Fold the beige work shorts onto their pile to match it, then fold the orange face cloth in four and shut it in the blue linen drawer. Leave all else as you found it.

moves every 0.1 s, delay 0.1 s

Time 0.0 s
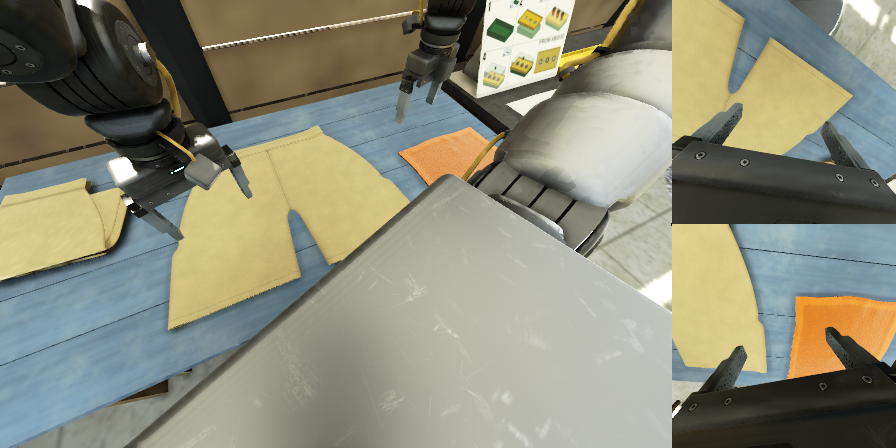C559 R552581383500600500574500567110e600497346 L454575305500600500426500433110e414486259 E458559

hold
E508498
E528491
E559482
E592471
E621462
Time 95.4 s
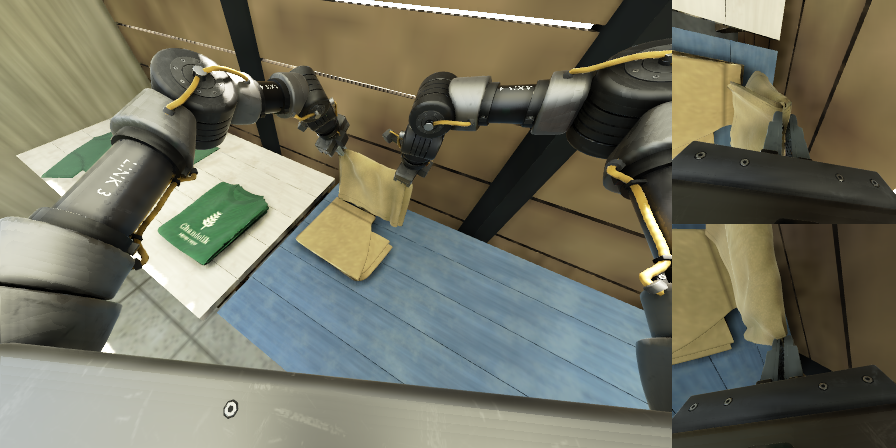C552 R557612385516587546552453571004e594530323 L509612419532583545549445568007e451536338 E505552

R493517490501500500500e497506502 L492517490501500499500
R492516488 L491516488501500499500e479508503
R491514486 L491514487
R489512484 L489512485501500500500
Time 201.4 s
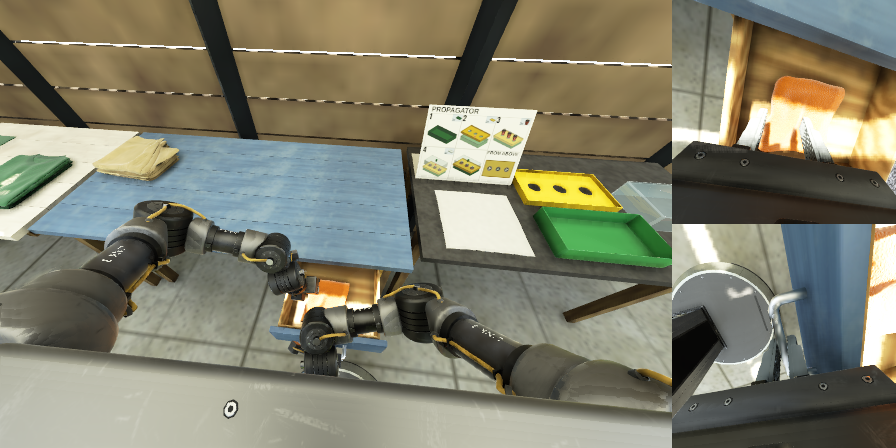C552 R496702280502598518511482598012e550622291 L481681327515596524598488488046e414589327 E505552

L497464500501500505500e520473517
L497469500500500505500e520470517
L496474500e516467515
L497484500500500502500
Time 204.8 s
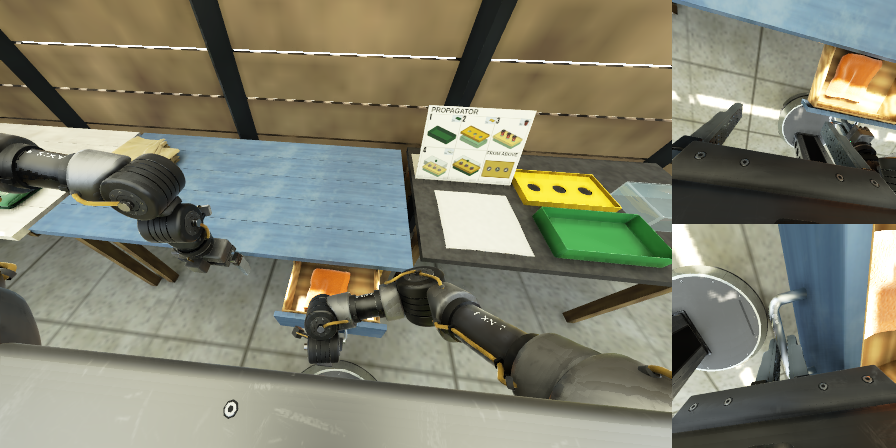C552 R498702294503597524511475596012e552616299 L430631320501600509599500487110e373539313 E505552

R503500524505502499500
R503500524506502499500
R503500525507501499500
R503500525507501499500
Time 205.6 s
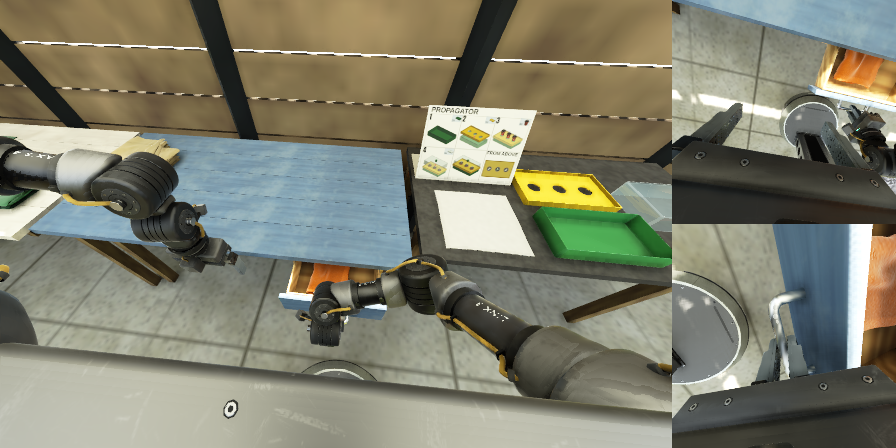C552 R500702309504593535510464593012e552611304 L429631320501600509599500487110e373539313 E505552

R503500526507502500500
R503500526507501499500
R503500525506501499500
R503500524506501499500 L500501501
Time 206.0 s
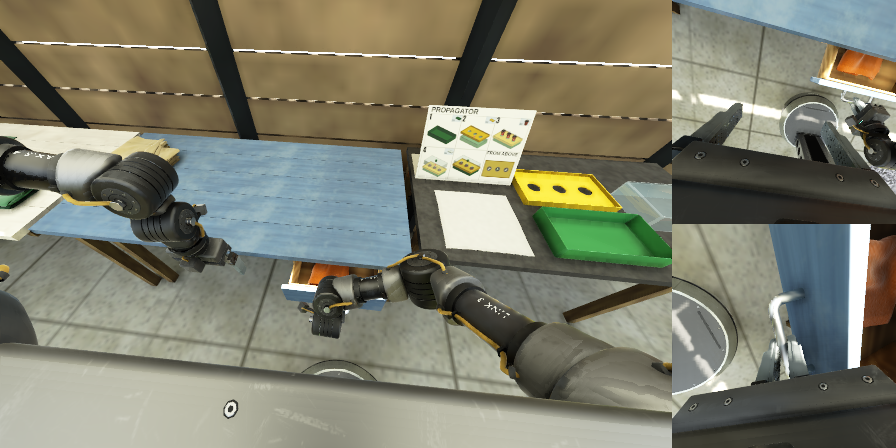C552 R501702317505591542510458590012e553610305 L429630320501600509599500487110e373539313 E505552

R503500525506501499500
R503500524506502499500
R503500524506502500500e497493505
R503499523506501500500
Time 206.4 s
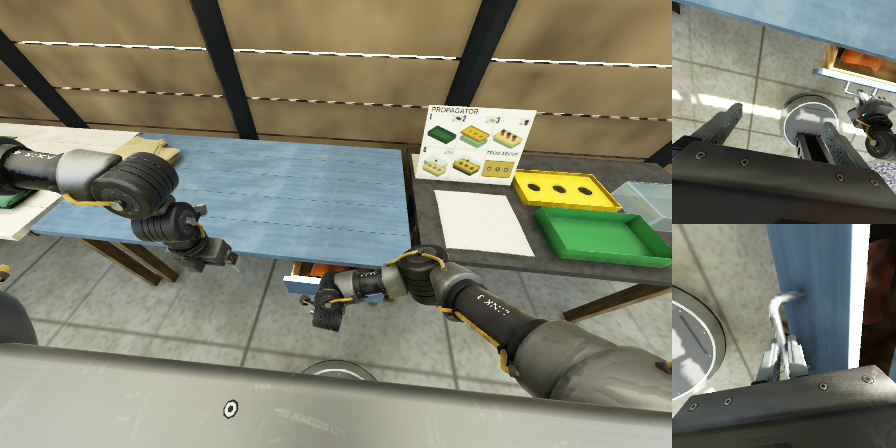C552 R502702324506588547510453588012e552608307 L429631320501600509599500487110e373539313 E505552

R503499522506501500500
R503499521506501499500
R503499521506501499500
R503499519505501500500
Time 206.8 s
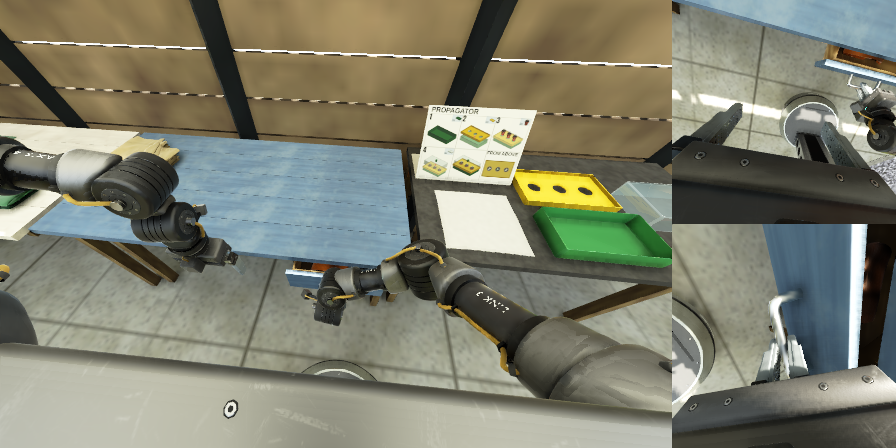C552 R503701331506585552509448585012e552606308 L429631320501600509599500487110e373539313 E505552

R503499518505501500500e503501500
R503499517e503502499
R503499516504502500500e501501499
R503499516504502500500
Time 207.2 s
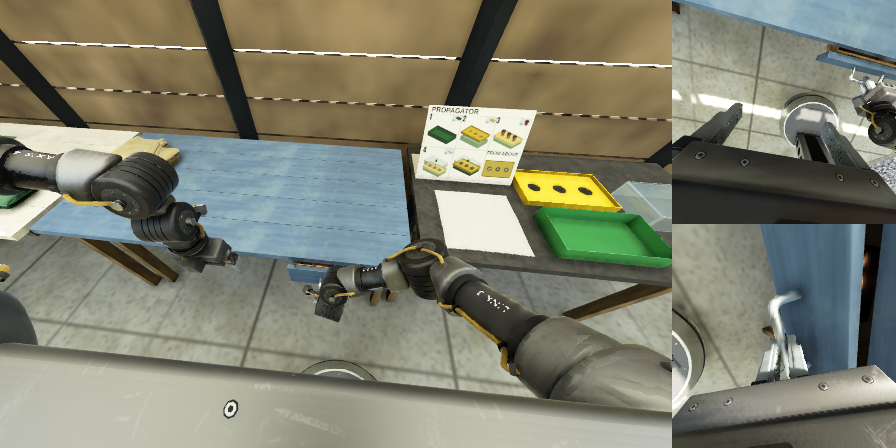C552 R503701336506583555509445583012e553606308 L429631320501600509599500487110e373539313 E505552

R503499514505501499500
R502499513
R502499512
R502499511503501500500
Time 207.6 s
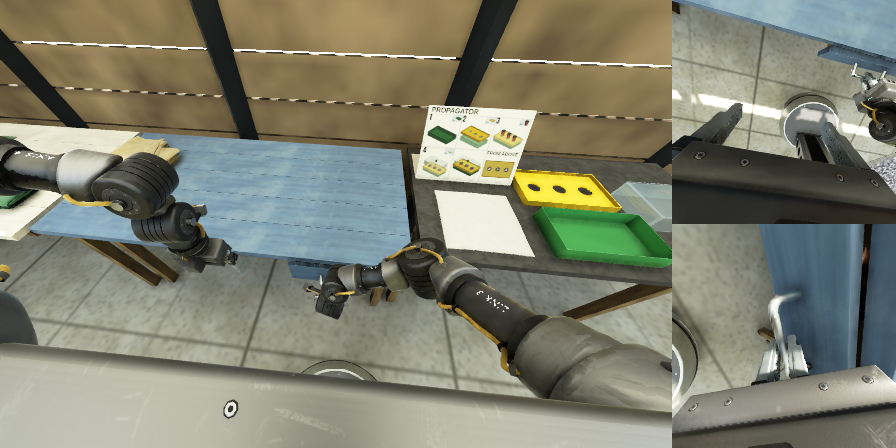C552 R504702339507581558509442581012e552605308 L429631320501600509599500488110e373539313 E505552

R502499509
hold
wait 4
L500500502
L500500503
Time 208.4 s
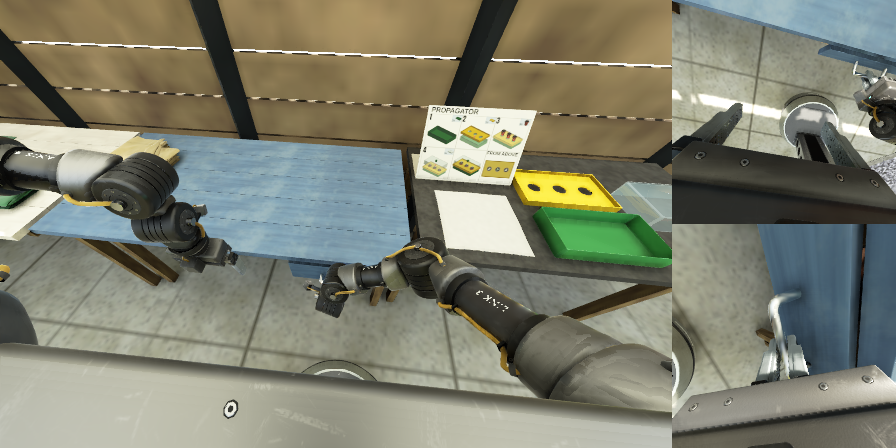C552 R504701340507581559509441580012e552605308 L429631320501600509599500487110e373539313 E505552

hold
L500501501
hold
hold
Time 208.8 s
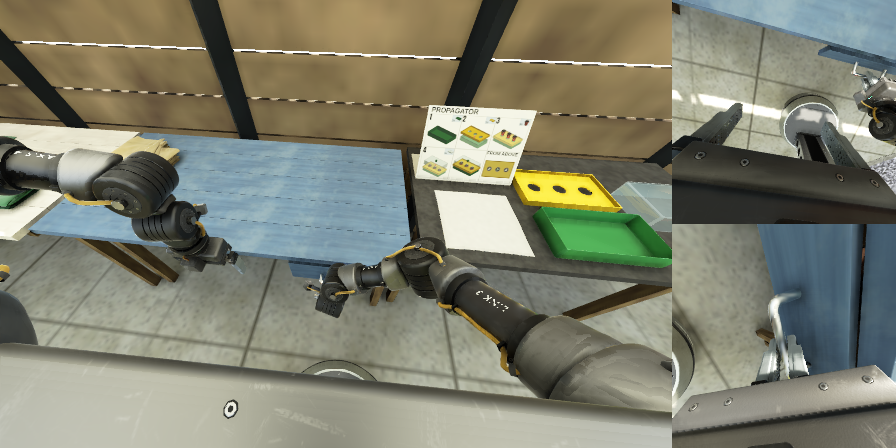C552 R504701340507581559509441580012e552605308 L429631321501600509599500487110e373539313 E505552

R502499509
R502499512e502501500
R502499513e504502499
R502499513e504502499
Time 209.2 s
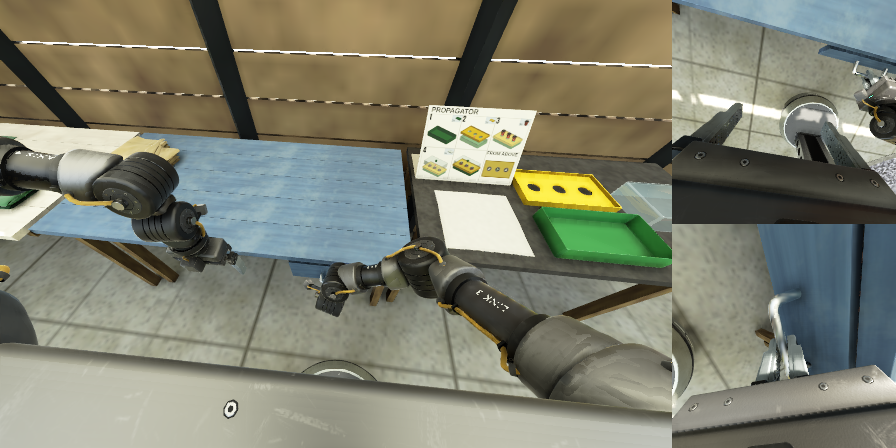C552 R504701342507581559509441580012e553606308 L429631321501600509599500488110e373539313 E505552

R502499512
R502499512
R502499511
R502499511
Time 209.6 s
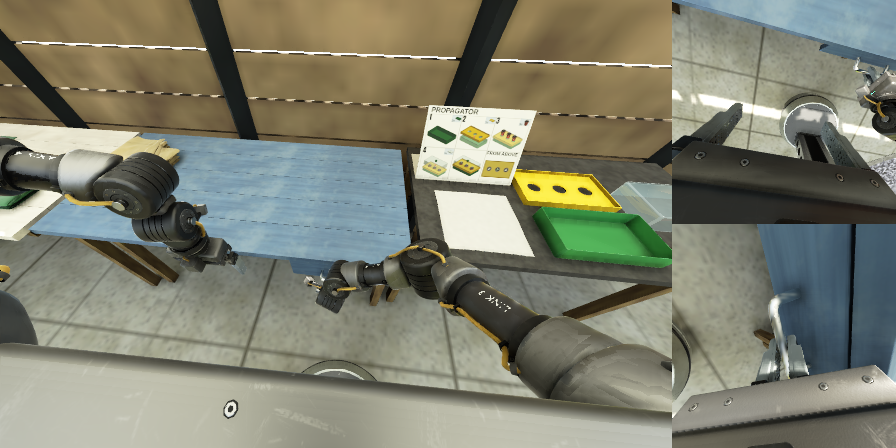C552 R504702345507581559509441580012e554606309 L429631321501600509599500488110e373539313 E505552

R502499510
R502499510
R502499511
R502499512
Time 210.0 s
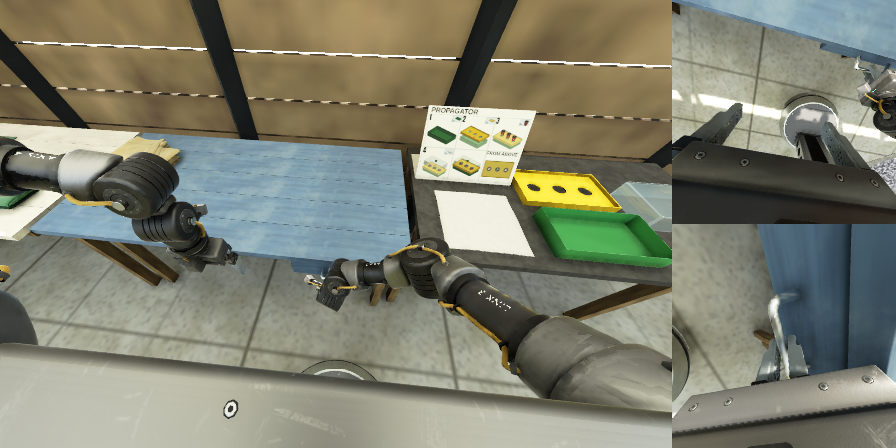C552 R504702345507581559509441580012e553606309 L429631321501600509599500487110e373539313 E505552

hold
hold
R502499509502501500506
R502499506502501500510
R501499504502501500507
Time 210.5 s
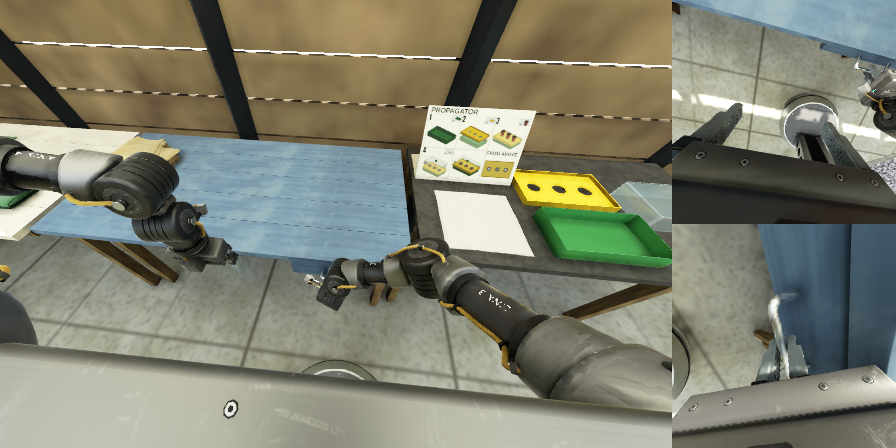C552 R504701345507581559509441580014e554606309 L429631321501600509599500487110e373539313 E505552

R501500501502501500515
hold
hold
hold
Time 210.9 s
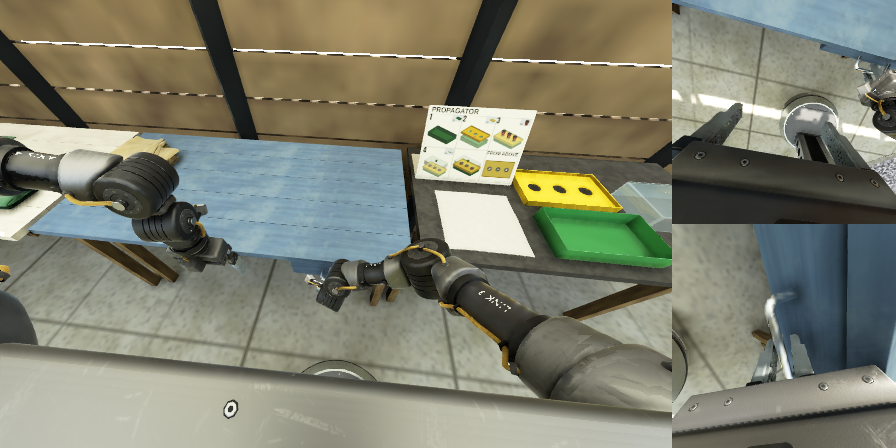C552 R505701345508580560510440579029e553606308 L429631321501600509599500487110e373539312 E505552

R499500499
hold
R500499499
R500495496
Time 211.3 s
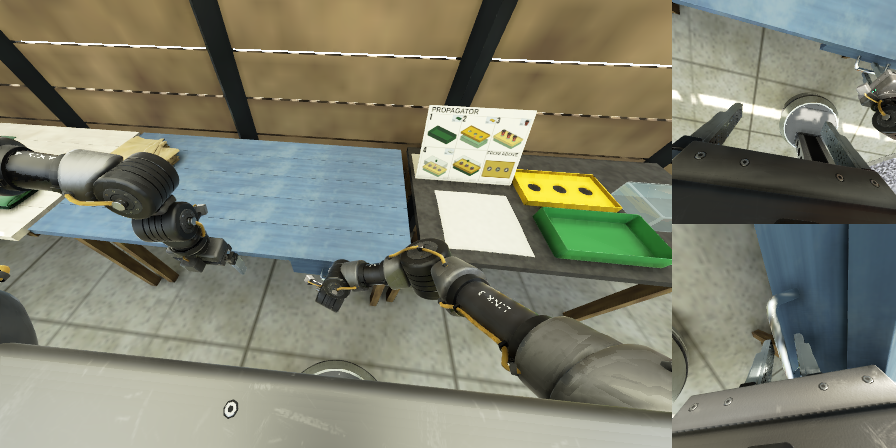C552 R504701345508580560510440579029e553606308 L429631321501600509599500488110e373539312 E505552

R500490493
R499486490499500500500
R499484488498500500500
R498480485497500500500e508501501
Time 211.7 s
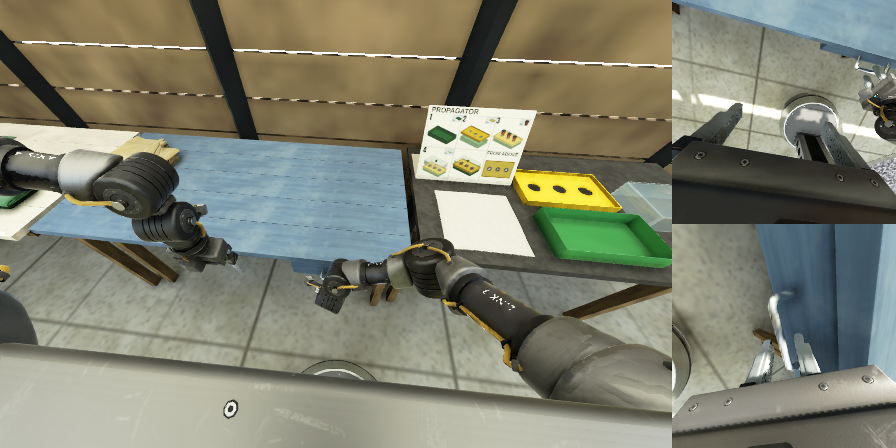C552 R504696341507581559510441580029e556606309 L429631321501600509599500487110e373539312 E505552

R498478484497500500504e507503500
R500481487497500501500e507504498
R504487490497500500507e507504498
R506488490497500500500
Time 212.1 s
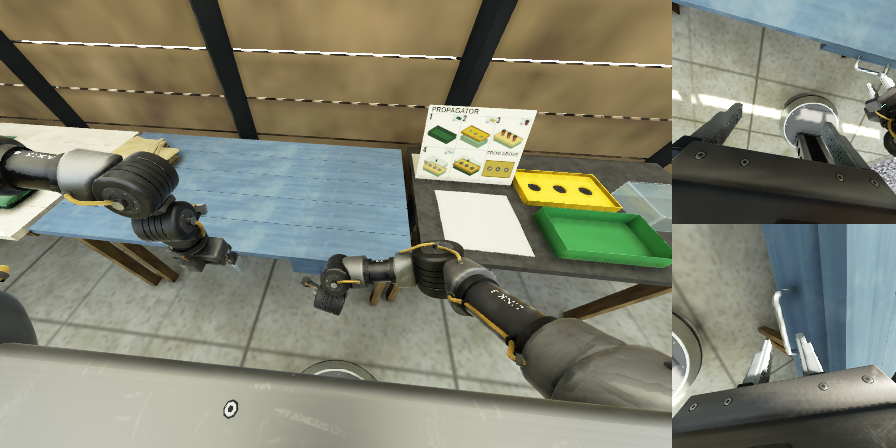C552 R504688336507583555510444583039e560607308 L429631321501600509599500488110e373539312 E505552

R506487489496500500506
R507486488495500501500
R506484487495500501506e498488509
R508483486495500501500e485457529
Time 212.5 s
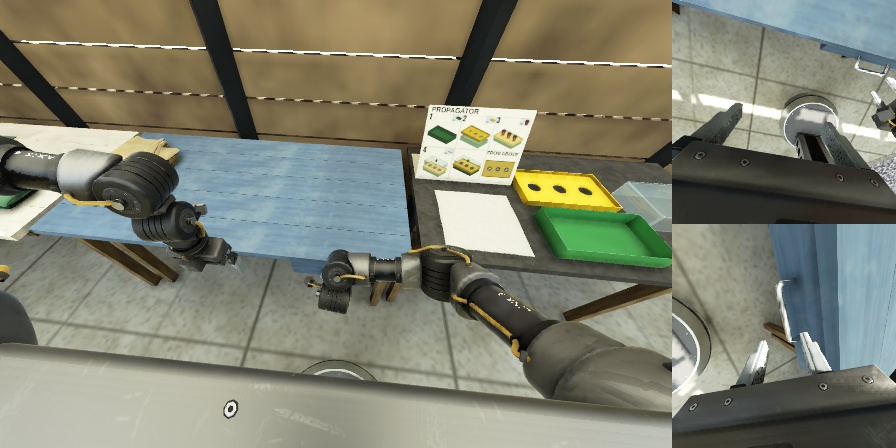C552 R506683331505586550510449586050e562609307 L429631321501600509599500487110e373539312 E505552

R512481486494500500508e485448532
R517480486493500499500e493453526
R517478484492500500507e499462518
R518477484493500500500e502463517
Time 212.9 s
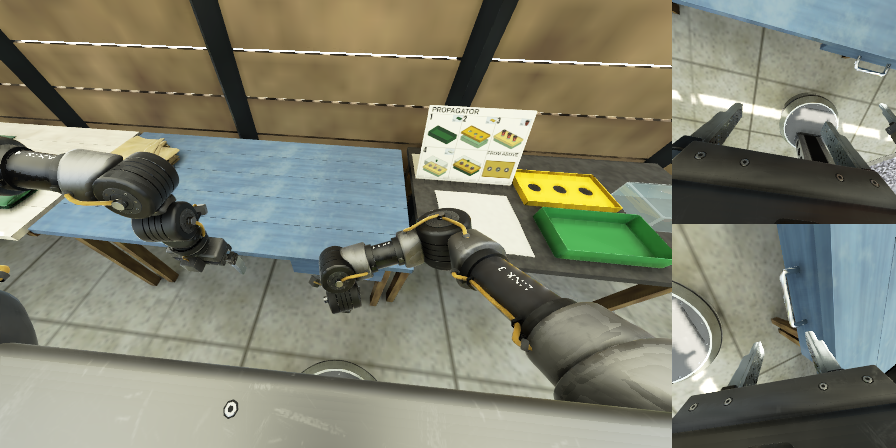C552 R512674324504590542510457590066e559589319 L429631321501600509599500487110e373539312 E505552

R520476483493500500508e504460516
R521475483492500500500e506457515
R521475484492500500508e507454514
R523475484492500500500e508453512
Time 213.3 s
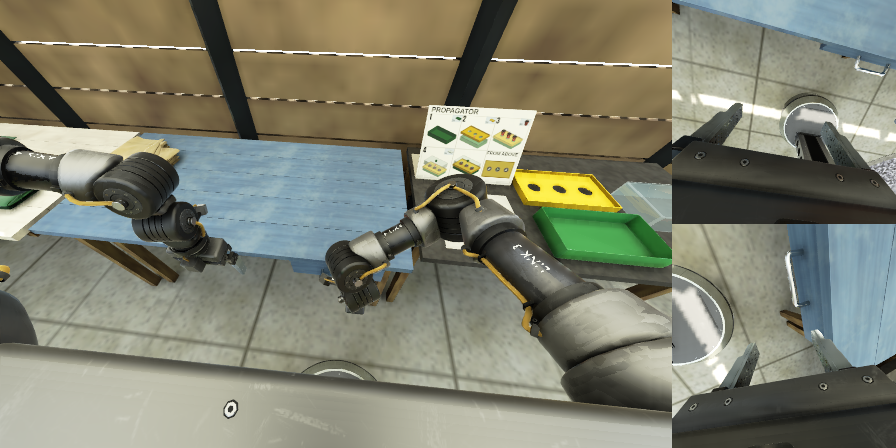C552 R520664318503594533510466594082e562572325 L429631321501600509599500487110e373539312 E505552

R524473484492500500507e510451510
R525473484492500501500e512450506
R526474485492500501507e518454504
R526475486493500500500
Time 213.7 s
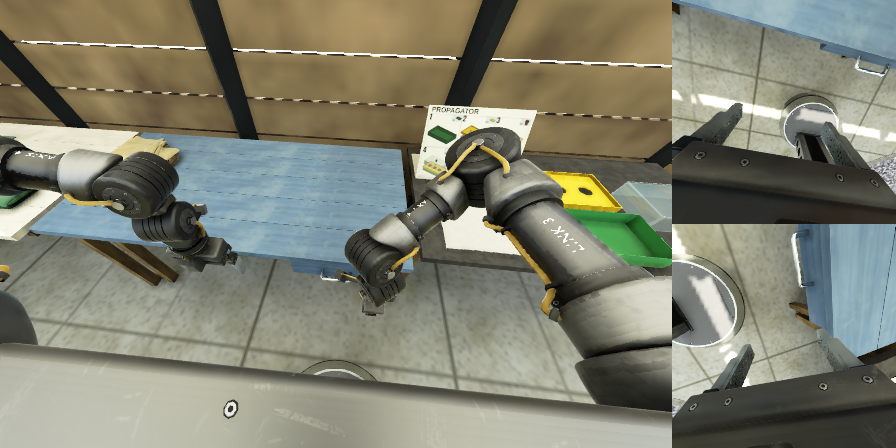C552 R530653312502597524510476597096e567552329 L429630321501600509599500487110e373539312 E505552

R525476487493500500506
R524476488493500501500
R524478488494500501505
R523480489495500500500
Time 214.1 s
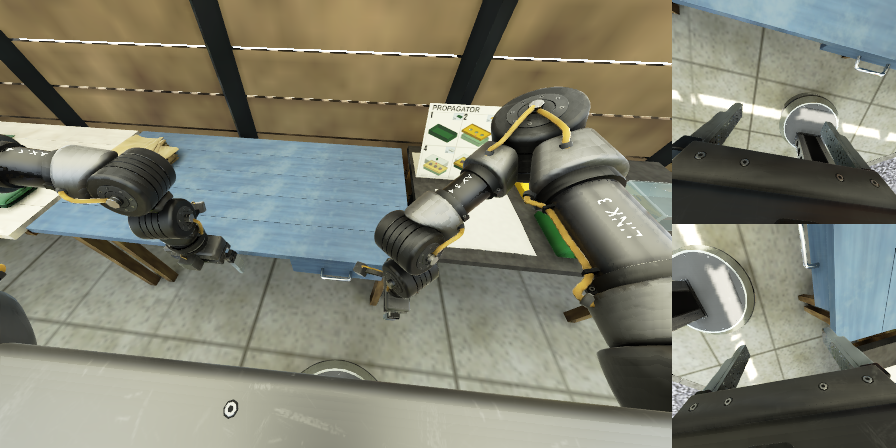C552 R540642307501599515510485598107e579541328 L429629321501600509599500487110e373538312 E505552

R520481491495500500503
R518483493495500500500
R516486494496500500500
R510492496
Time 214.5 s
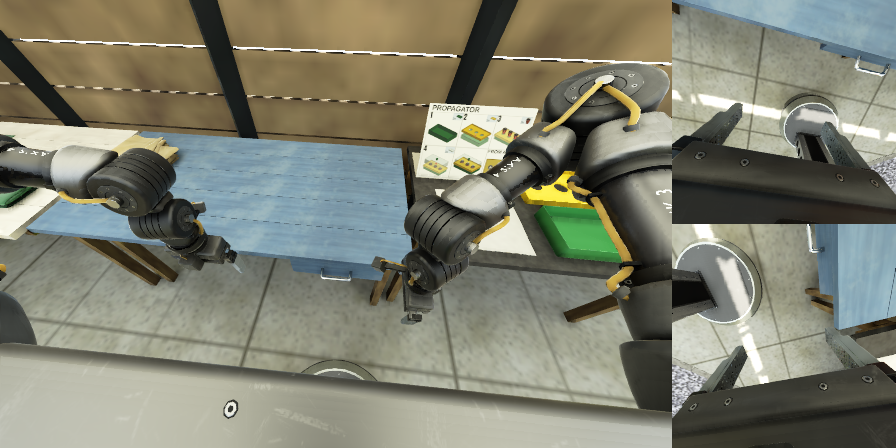C552 R547635303501600509510491599110e590534325 L429629321501600509599500487110e373538312 E505552

hold
hold
hold
hold
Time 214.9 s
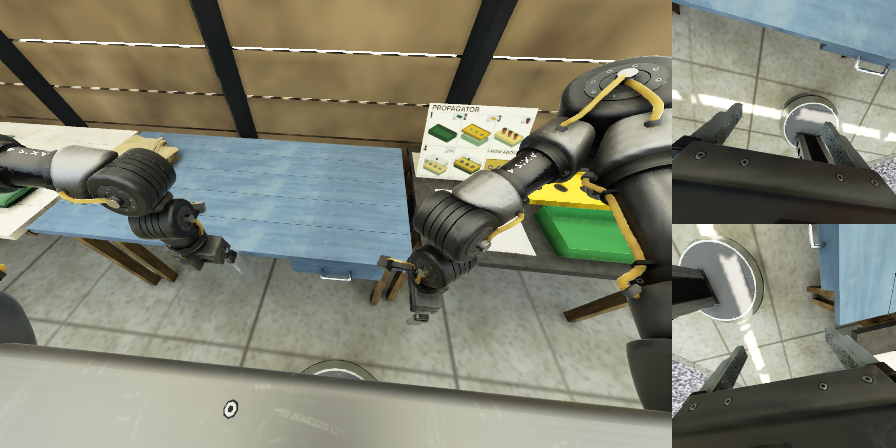C552 R548634303501600509510491599110e591534325 L429629321501600509599500488110e373538312 E505552

hold
hold
hold
hold
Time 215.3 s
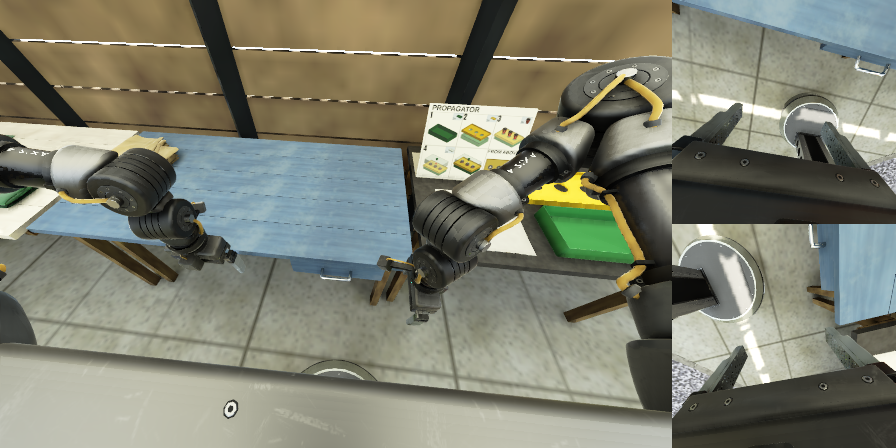C552 R548634303501600509510491599110e591534325 L429629321501600509599500487110e373538312 E505552

hold
hold
hold
hold
hold
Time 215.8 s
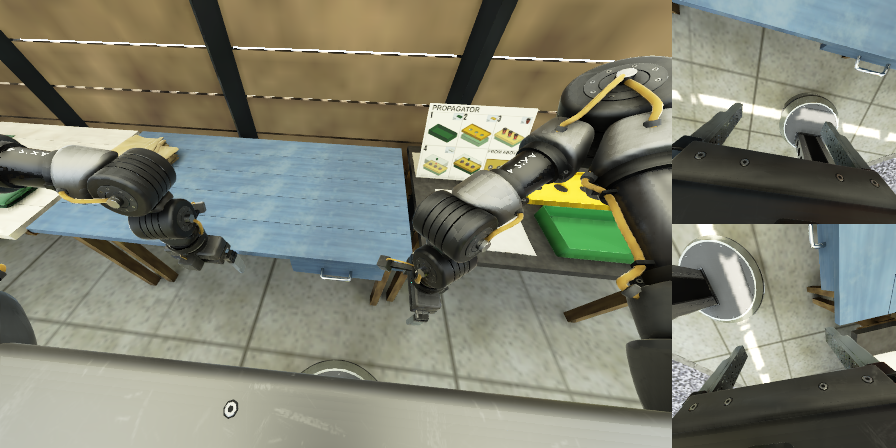C552 R548634303501600509510491599110e591534325 L429629321501600509599500487110e373538312 E505552

hold
hold
hold
hold
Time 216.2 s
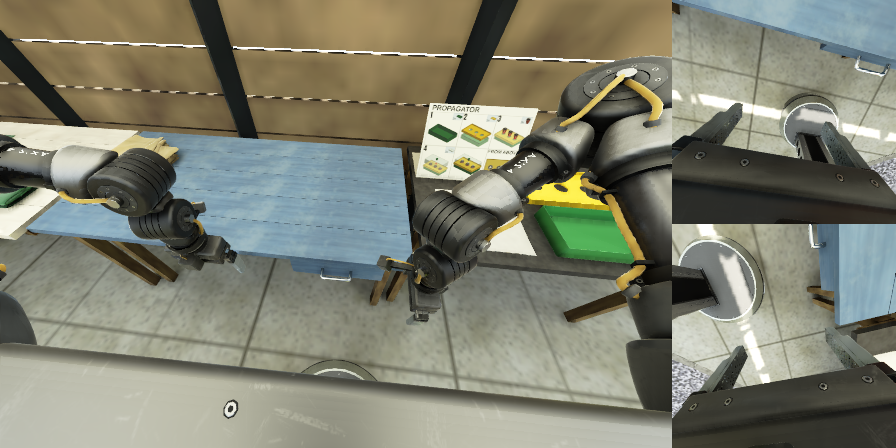C552 R548634303501600509510491599110e591534325 L429629321501600509599500487110e373538312 E505552

done
